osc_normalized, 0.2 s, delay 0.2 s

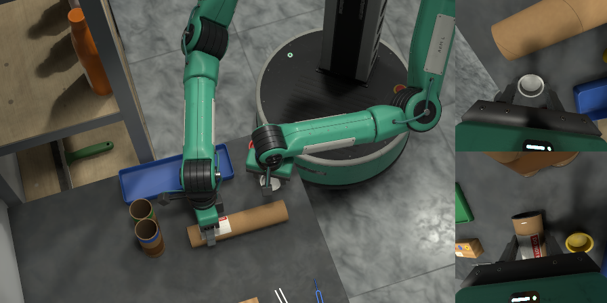R 838 -75 31, 25 14 -96, -74 -61 -29, 53. L 649 15 24, -1 0 -100, 13 -99 0, 55. Camera 1388 331 1789, -39 -23 -89, -39 92 -6

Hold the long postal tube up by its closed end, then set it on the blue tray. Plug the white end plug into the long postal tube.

[-0.007, 0.000, 0.001, 0.000, 0.000, 0.000, 0.22, 0.000, 0.000, 0.000, 0.000, 0.000, 0.000, 0.18]
